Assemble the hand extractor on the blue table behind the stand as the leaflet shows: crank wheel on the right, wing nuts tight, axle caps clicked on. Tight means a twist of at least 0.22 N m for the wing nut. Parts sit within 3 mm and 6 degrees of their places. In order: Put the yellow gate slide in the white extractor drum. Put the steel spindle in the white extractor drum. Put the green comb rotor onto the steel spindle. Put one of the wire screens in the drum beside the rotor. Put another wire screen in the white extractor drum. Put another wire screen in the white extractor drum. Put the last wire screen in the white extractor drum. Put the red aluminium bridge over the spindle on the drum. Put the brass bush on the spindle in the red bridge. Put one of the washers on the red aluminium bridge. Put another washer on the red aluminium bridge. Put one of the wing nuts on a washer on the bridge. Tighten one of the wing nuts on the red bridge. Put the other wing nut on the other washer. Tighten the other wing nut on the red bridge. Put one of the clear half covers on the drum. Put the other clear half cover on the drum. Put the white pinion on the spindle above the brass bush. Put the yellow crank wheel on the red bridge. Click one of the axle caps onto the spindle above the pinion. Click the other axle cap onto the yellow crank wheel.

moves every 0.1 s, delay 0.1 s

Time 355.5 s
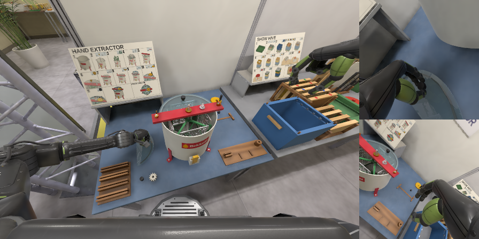C550 R590551325500600500456500590037t515521625i524573625m506572625r490540566l479539560e632546250 L447667343500600500472500404013t515470624i524441626m506442625r491459557l479459552e386582280

Lr499499499l500499499
Lt502482494i498510496m500507497
Lr499499499
L499493499500501500500t502481494r500498499
L500482499500502500500
L500468499500505500500i497511496m500508496
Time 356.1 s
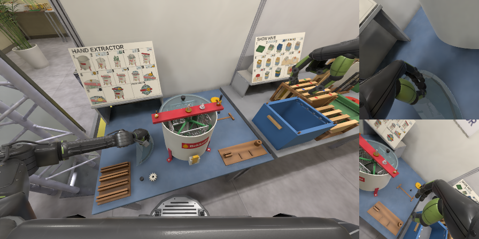C550 R590551325500600500456500590037t515521625i524573625m506572625r490540566l479539560e632546250 L447666343500600500471500404013t515470624i524441625m506442625r490457556l478459551e385582280

L500456499500510500500t502480493
L499450499500513500500e487464499
L499448499500514500500
L500447499500514500500
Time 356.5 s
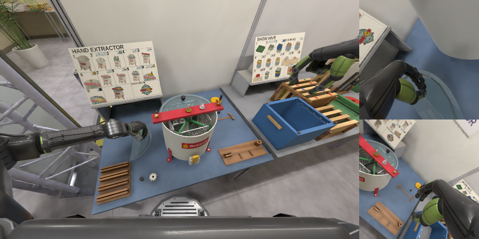C550 R590551325500600500456500590037t515521625i524573625m506572625r490540566l479539560e632546250 L447647343500600500457500410013t515470624i523441626m506442625r490457556l478459551e380570279

L500448498499514500500
L500448498499514500500
L500448499500515499500
L500447499500515499500
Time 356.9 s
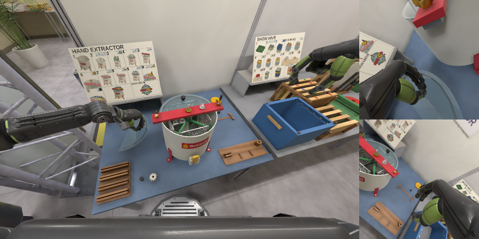C550 R590551325500600500456500590037t515521625i524573625m506572625r490540566l479539560e632546250 L447624343500600500439500421013t515470624i523441626m506442625r490457556l478459551e376558276

L500447499499514500500
L500447499499514500500e501481500
Re500499499 L501447499500514500500
L504448498500514500500
